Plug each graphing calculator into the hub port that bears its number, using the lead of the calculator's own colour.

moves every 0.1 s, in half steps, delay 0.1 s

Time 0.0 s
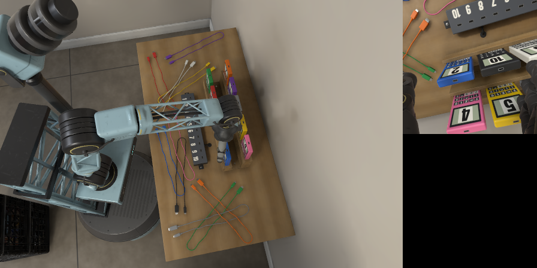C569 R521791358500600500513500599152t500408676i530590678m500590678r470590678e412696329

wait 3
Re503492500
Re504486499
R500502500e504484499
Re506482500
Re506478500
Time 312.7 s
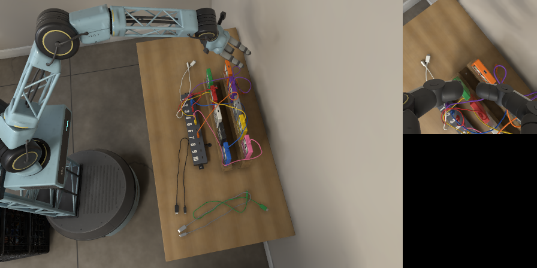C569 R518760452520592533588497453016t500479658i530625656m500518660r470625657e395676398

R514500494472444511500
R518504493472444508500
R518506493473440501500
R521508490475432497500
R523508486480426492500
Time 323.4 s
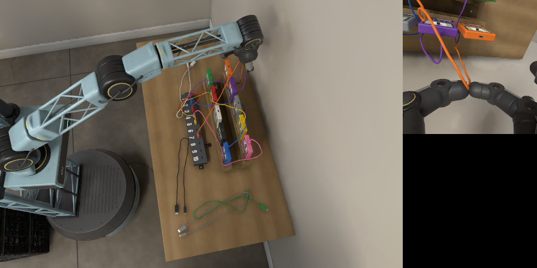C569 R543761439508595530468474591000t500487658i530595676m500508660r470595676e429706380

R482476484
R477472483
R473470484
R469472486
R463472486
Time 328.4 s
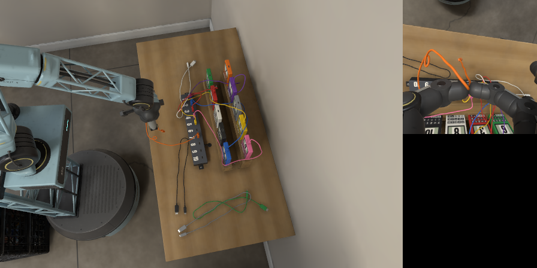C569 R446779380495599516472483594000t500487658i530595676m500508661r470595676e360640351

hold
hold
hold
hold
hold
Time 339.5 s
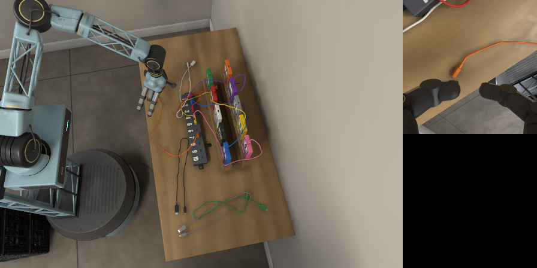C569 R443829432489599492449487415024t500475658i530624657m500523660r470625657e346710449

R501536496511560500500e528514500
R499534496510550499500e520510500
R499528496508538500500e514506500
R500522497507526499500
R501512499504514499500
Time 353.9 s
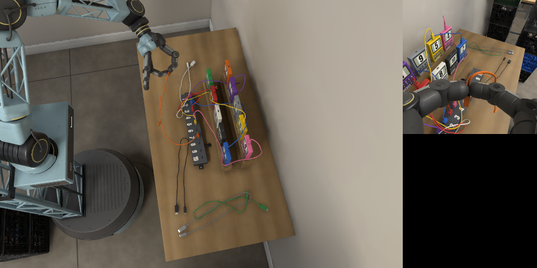C569 R465759422553547430420500440000t500486658i530613667m500508660r470607670e354660411

B542502564
B544503568
R500500500 B545503570
B544503568
B541502564
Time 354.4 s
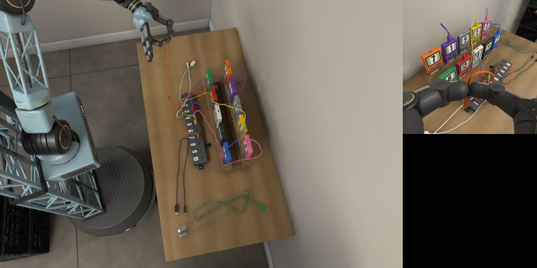C569 R462759463569547445438500422000t500486658i530613667m500508660r470606671e357660424

B537502558
B532502551
B526501541
R500500497 B519501528
B510501517
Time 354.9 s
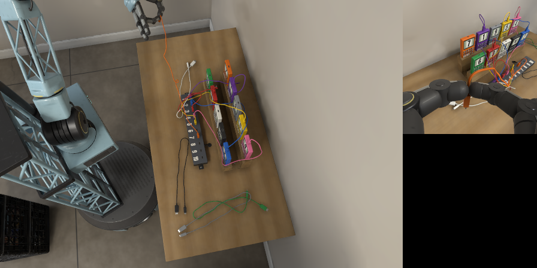C569 R452759493578547459454500411000t500486658i530613667m500508660r470606671e356660436

R503498497
hold
hold
hold
hold
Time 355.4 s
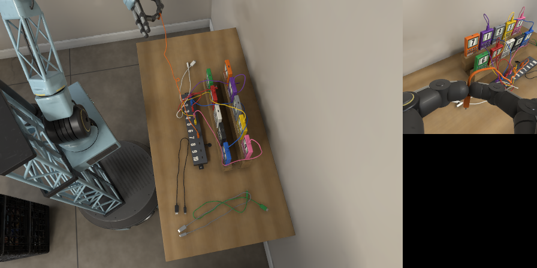C569 R451759495579547460455500411000t500486658i530613667m500508660r470606671e356660437

hold
hold
B500500500
R501498499
R516486490500504500500
R533470479500508500500
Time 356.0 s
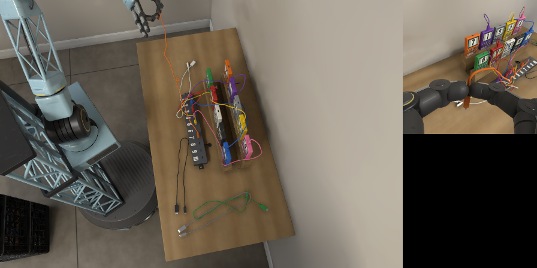C569 R451759495579547460455500411000t500486658i530613667m500508660r470606671e356660437

R555450467499512499500
R569434459497516497500t500502499r500499500
R579430455497520497500m500496498
R582430452497520497500t500503499i500499501m500495498r500497501e531494494
R582434452497520497500i500497502m500494497r500495503
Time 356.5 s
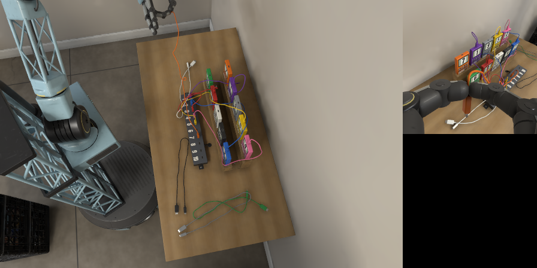C569 R468743484573545449443499418000t500486657i530613667m500507660r470605671e364657433

R583436451497522494500t500504498i500497502m500493496r500493504
R589438451496522493500t500505498i500497502m500492496r500494503
R589444451493524493500t500506497i500496502m500492495r500495502
R591450449492524494500i500496502e547526533
R595456448492526494500i500496502m500491495r500498501e551534540
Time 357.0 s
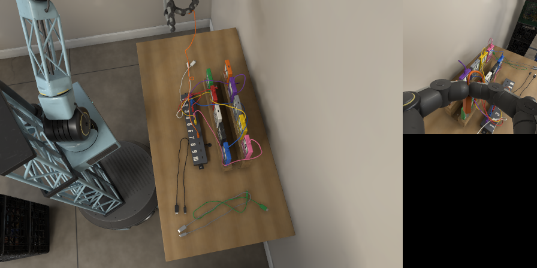C569 R491726470562540432427499432000t500487658i530607670m500507660r470596675e375658435

R598466448490528493500i500494503
R600476448487528493500i500493503
R603494448484530493500
R602510449484532493500i500494503
R591534458482532493500e600600558
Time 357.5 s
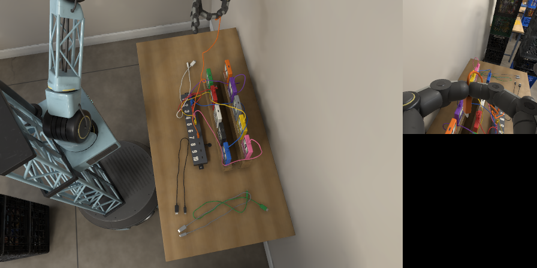C569 R517720455542529414411496455000t500487658i530599674m500507660r470595676e394671447

R574554466480530494500e593606551
R552574479482524496500e582606545
R534596489483520497500i500499500m500492495r500499500e568606540
R516612499484516499500t500504498i500499500m500493496e551602537
R501618507487512499500t500503499i500501499m500496498r500502499e538594533
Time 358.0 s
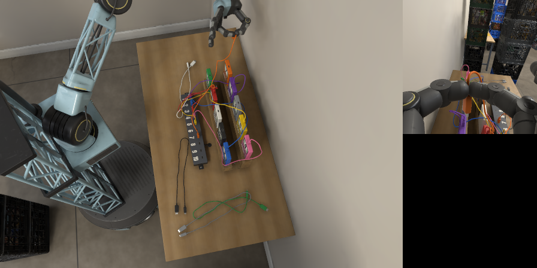C569 R532742448519512402402494480000t500487658i530595676m500507660r470594676e422705462

R496616507490508499500i500505498r500506498e525582525
R496614507i500506497m500495497r500506497e520572523
R497606506497502500500t500504498i500503499m500494496r500502499e513562516
R497590503i500499501m500493496r500498501e511552511
R497570500i500497502m500494496r500497502e508538508
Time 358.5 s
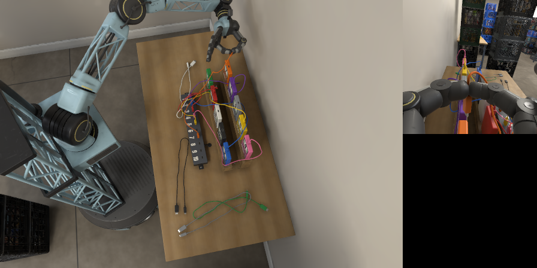C569 R532769450515506401401494485000t500487658i530600674m500507661r470599674e427721466

R499550499503500500500i500496502m500493496r500497502e506526506
R500528500i500498501m500494496
R500512500t500503498i500501499m500495497r500501499
Ri500505497r500505497
Ri500506497r500506497
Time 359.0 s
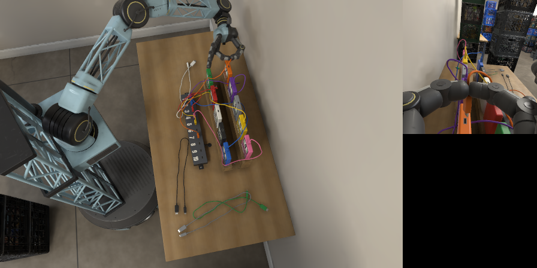C569 R531779450515507401401494485000t500487658i530597675m500507661r470597675e428728468

Ri500506497r500506497
R499500499497498500500
R494500497490498499500
R486504497483496497500
R482508499477494494500
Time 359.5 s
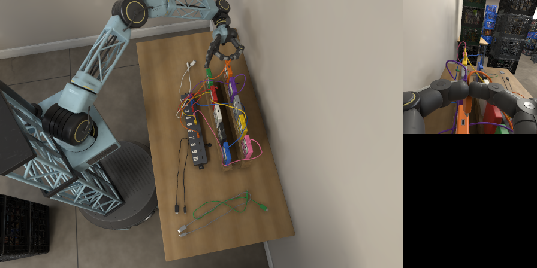C569 R531779450516502401401494484000t500487658i530603672m500507661r470603672e427729469

R480512500476494493500
R483518500475496494500
R489522500477496494500
R493526501482496496500i500501499r500501499
R496526501486498497500
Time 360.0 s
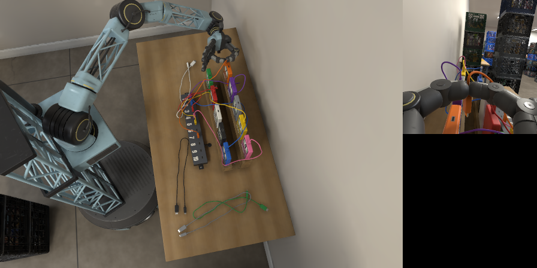C569 R526783450520480404402495481000t500487658i530604672m500507661r470603672e422738473

R500528500
R501524499
R501518499
R501512499
hold
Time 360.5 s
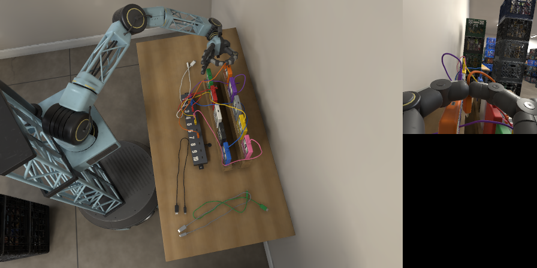C569 R526789450520476405402495481000t500487658i530604671m500507661r470604671e423746474

hold
hold
hold
hold
hold
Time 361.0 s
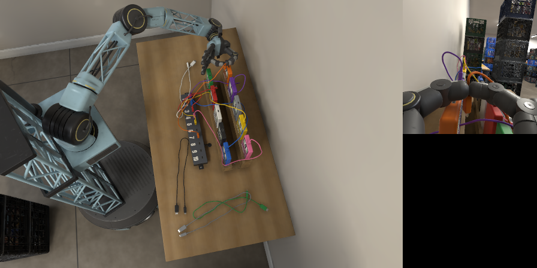C569 R526789450520476405402495480000t500487658i530604671m500507661r470604671e423746474

R503500500
R504500501
R504500501500498500500
R504500501500494500500e487504507
R503498500500492500500e484496507
R503498500500492500500e486492506
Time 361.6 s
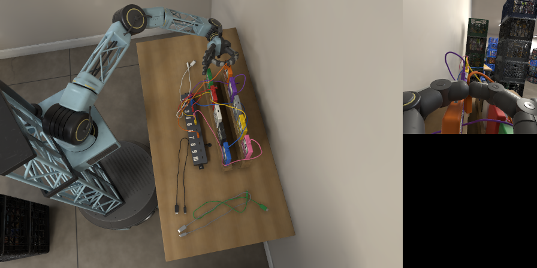C569 R527789451523476406403495478000t500487658i530604671m500507661r470604671e422747475

R503500497500492500500
R500502500500492500500
R499500501501494501500
hold
hold
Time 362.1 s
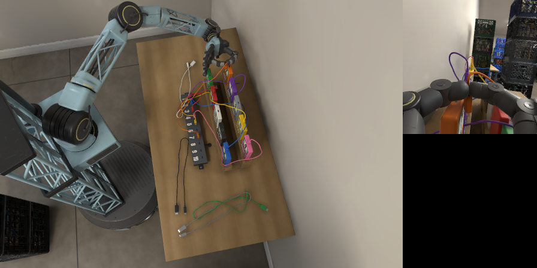C569 R528789451529476407404495472000t500487658i530604671m500507661r470604671e418744476

hold
hold
hold
R501500499
hold
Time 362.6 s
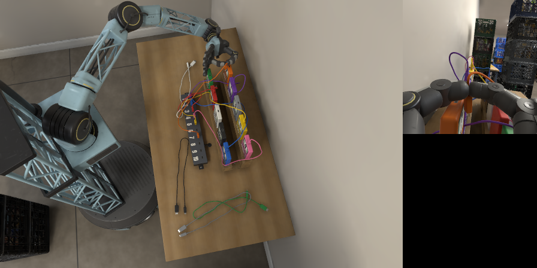C569 R528789451529476407404495472000t500487658i530604671m500507661r470604671e418744476

R501498499
hold
hold
hold
R503500500499502499500
R503502500
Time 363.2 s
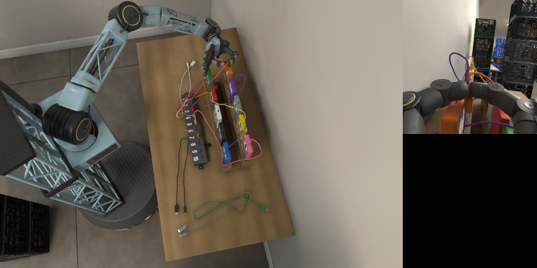C569 R528789451529476407404495472000t500487658i530604671m500507661r470604671e418744476

R504502501500504500500
R503502500500504500500
R503502500500504500500
hold
Ri500499501r500499501
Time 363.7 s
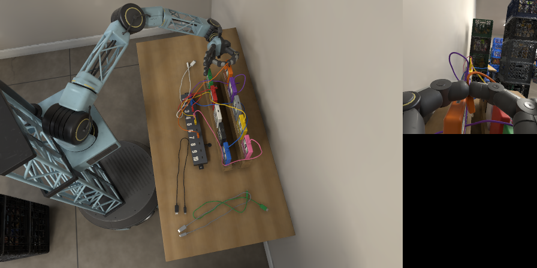C569 R529789451526476406403495475000t500487658i530604671m500507661r470604671e421746475

Rr500500501
R500498497
R497496497500502500500i500501500
R492492497500504500500r500500499
R490484499500506500500
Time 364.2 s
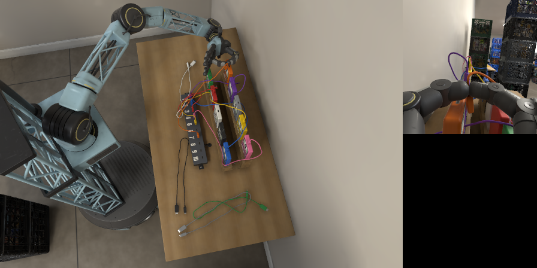C569 R528789451525476406403495476000t500487658i530604672m500507660r470605672e421746475

R493474499500508500500
R499468499500512500500
R503466500500514500500
R511470503500512500500
R518478504500510500500
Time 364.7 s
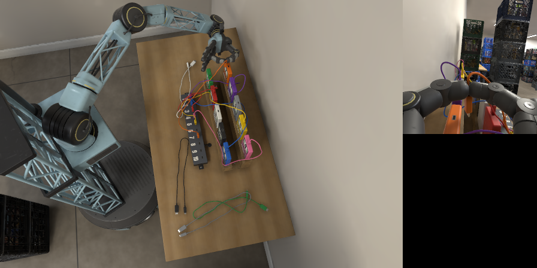C569 R527782450517476404401494484000t500487658i530605672m500507660r470605671e424743473

R520488503499508499500
R517496503
R510500501500502500500
hold
hold
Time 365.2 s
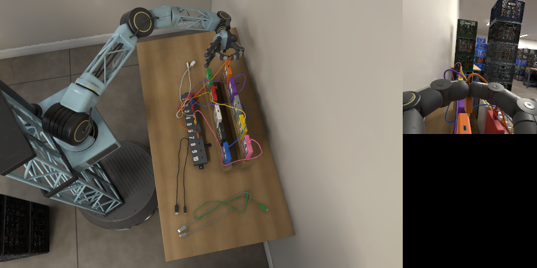C569 R531779451511476403401495490000t500487658i530605672m500507660r470605671e431746470

hold
hold
R499500499 B501500500
R496500496 B503500500
R490500493 B506500500
R487500490e482490507 B508500500
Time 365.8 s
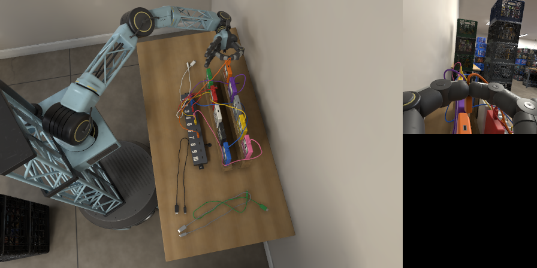C569 R531779451511476403401495490000t500487658i530605672m500507660r470605671e431746471

R486500489 B510500500
R483500486 B511500499
R480498483 B513500499
R476498482 B514500499
R476500484500500500500i500500499r500500501 B515500500
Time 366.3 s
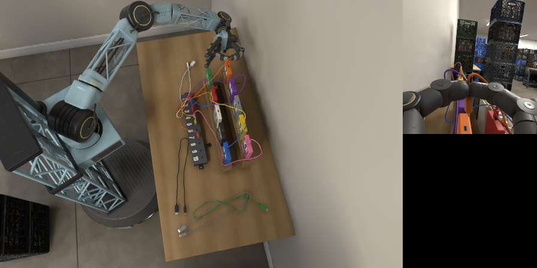C569 R531779451511476403401495490000t500487658i530605672m500507660r470605671e431740477

R475500483 B515500500
R475498483 B516500500
R475500483e476484507 B516500500
R477502483e479488507 B515500500
R477498483i500500501 B514500499
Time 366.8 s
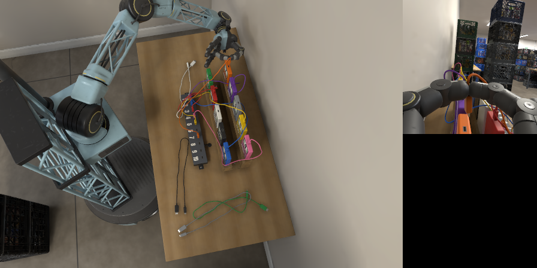C569 R531780451511476404401494490000t500487658i530605671m500507660r470605672e431736484

R480496483 B513500500
R483500486 B511500500
R484502490 B509500500
R487498493i500500499r500500499 B508500500
R492498494 B506500500
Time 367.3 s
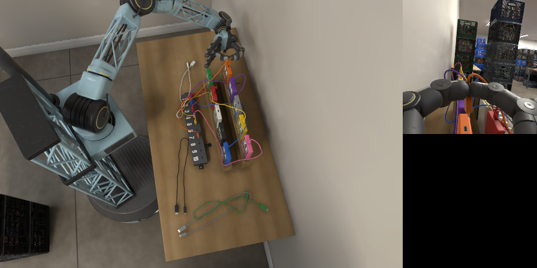C569 R531779451511476404401495490000t500487658i530605672m500507660r470605672e432732487

hold
hold
hold
hold
R500502503500504497500
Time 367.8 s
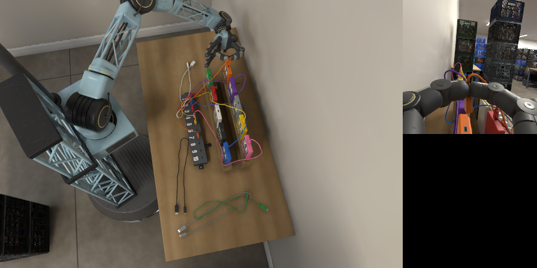C569 R531779451510476403401495491000t500487658i530605670m500507660r470605671e433731488

R499506504499506496500
R500510506499508496500
R500510506497510494500
R500510506497510492500
R500512506497510492500
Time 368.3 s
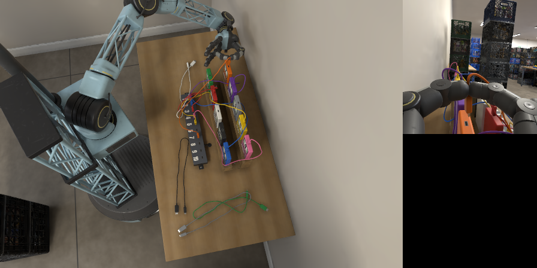C569 R531781452503475403400499498000t500487658i530605670m500507660r470605671e438738488

R499510504497510494500
R500506503499508496500
R500502500
hold
hold
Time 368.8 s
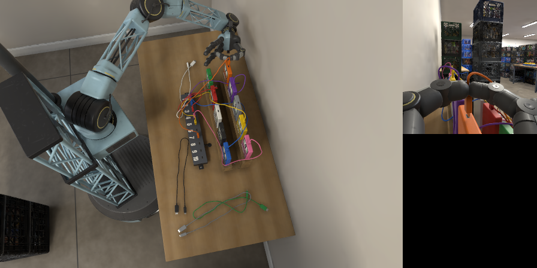C569 R531783454495474404400503504000t500487658i530605670m500507660r470605671e441741487

hold
R501502499
R503504494
R501504493
R501504493
hold
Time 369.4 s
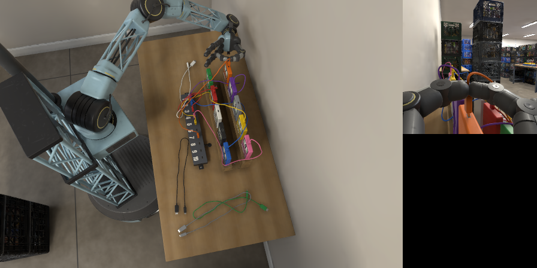C569 R531784452495473404400503504000t500487658i530605670m500507660r470605671e441742487

hold
hold
R499500499
R500500497
R501502499
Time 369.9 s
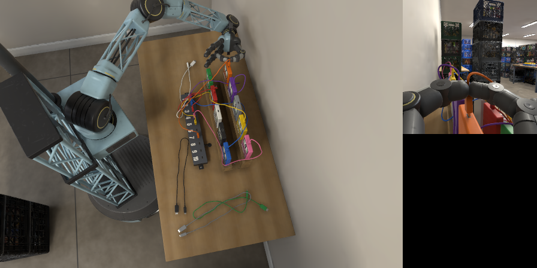C569 R531784452496473404400503504000t500487658i530605670m500507660r470605671e441742487

R501504499
R500506500
R500506500i500498501r500499501
R500506500t500504498i500496503m500494497r500496502
Ri500494503m500493496r500494503
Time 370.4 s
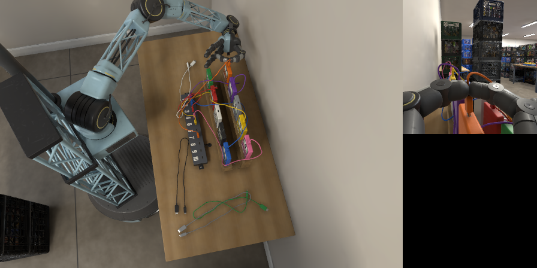C569 R531785452495473404400503504000t500487658i530604671m500507661r470604672e442742487

Rt500505497i500493504m500492495r500494504
Rt500506497i500494503m500491495r500495503
Rt500506496i500496502m500491494r500496502
R500500500i500497501r500497501
Ri500498501m500490494r500498501
R501498499500502500500
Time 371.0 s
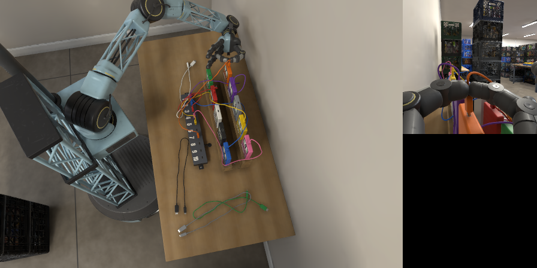C569 R531785452495474404400503504000t500487658i530596676m500507661r470596676e441742487

R501498499500504500500
R501502499500504500500t500505497m500492495
R501504499t500504498m500494497
R501506499i500504498m500495497r500503498
R501506499m500494497r500504498
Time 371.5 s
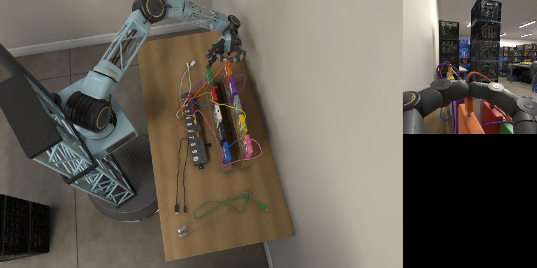C569 R531785452493474404400503506000t500487658i530595676m500507661r470595676e443743486

Rt500505497i500502499m500493496r500502499
Ri500499501m500492495r500499501
Rt500506497i500498501m500491495
Rt500506496i500498501m500490494r500498501
Ri500498501r500498501
R500504500503504497500
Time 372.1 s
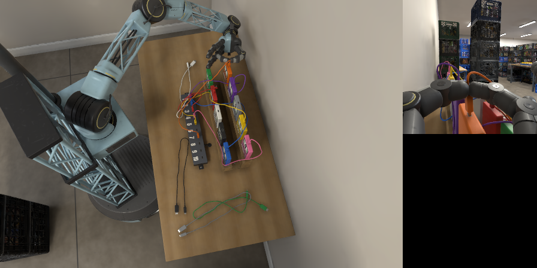C569 R531785452493474404400503506000t500487659i530596676m500507661r470596676e443743486

R500504500504506496500
R501504499506508494500e506510497
R500504500506508494500
R500506503
R501508499501502499500
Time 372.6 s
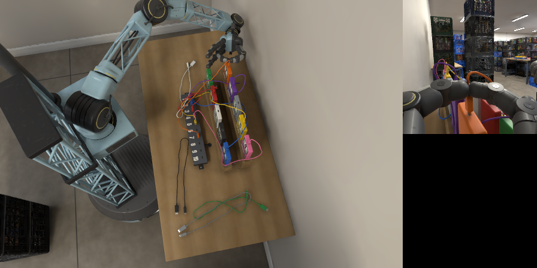C569 R531785452487478403401507512000t500487659i530595676m500507661r470595676e445744485

R500510500
R501512501
hold
hold
hold
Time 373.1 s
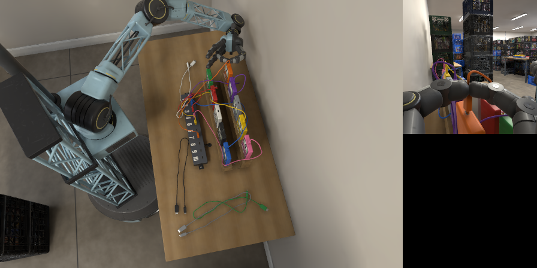C569 R531785452486478403401508512000t500487659i530595676m500507661r470595676e445744485

R503510503500494500500t500509495m500486491
R504510504500488500500
R503512506500490500500t500509494m500485490
R503516503499492501500
R503522500
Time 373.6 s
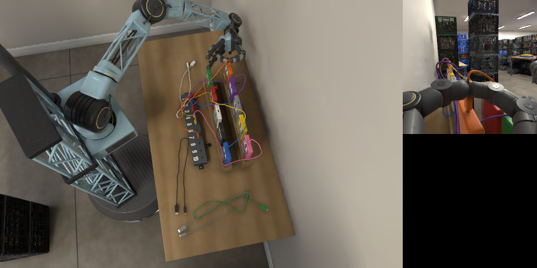C569 R531786452492478403401509507000t500487659i530595676m500507661r470595676e443743486

R500526500
R503528500501500501500
R503526497
R503528500
R503524500
